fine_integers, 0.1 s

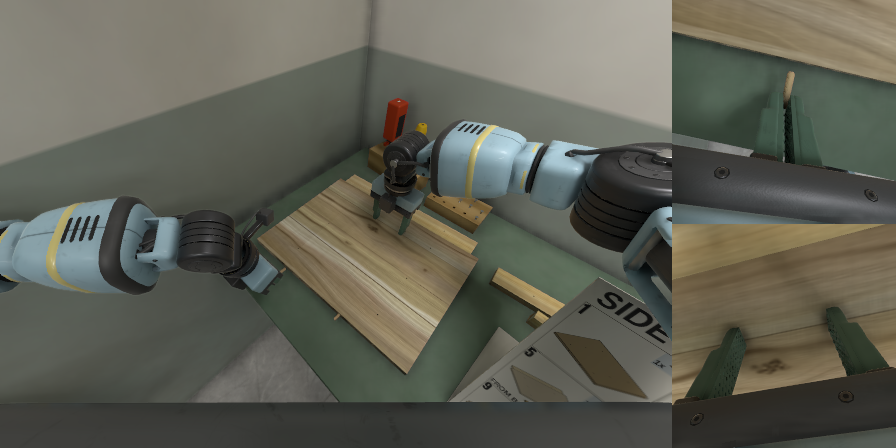R 607 -140 28, 0 0 -100, -68 -74 0, 70. L 444 133 40, 25 -22 -94, -67 -74 0, 4. Base. Head 0 50. Camera 190 0 517, 64 0 -77, 0 -100 0
60667,-14012,2805,29248,-11411,84,6985,44435,13338,3991,27810,-10772,4832,414,0,0,0,-15,8736

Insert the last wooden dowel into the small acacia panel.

60660,-14018,2006,29317,-11417,143,6982,44236,12950,3640,27808,-10793,4848,45,-7,-9,-1,3,8726
